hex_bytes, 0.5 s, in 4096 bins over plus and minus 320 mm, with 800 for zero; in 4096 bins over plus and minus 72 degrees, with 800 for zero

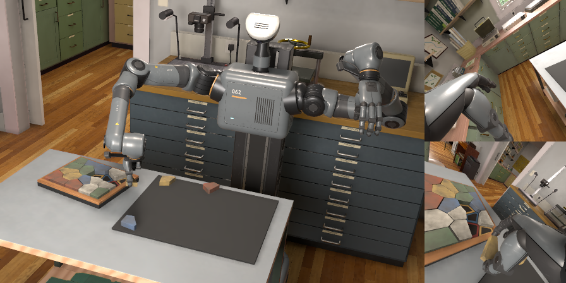R -238 915 1619, -1 100 7, -13 -7 99, 36, tips 17 10 124, 27 80 125, 6 45 63, -14 43 57. L 508 607 1493, 0 100 0, 1 0 100, 96, tips 17 13 122, 29 -106 123, 6 -107 125, -18 -107 121. Base. Camera 990, 3 42 91, 100 -6 0

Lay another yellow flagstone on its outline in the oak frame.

86D9228177E37ADC3EC85800800800800800800800800800800800800800800800800800800000800800800800800800800800800800800800800800800
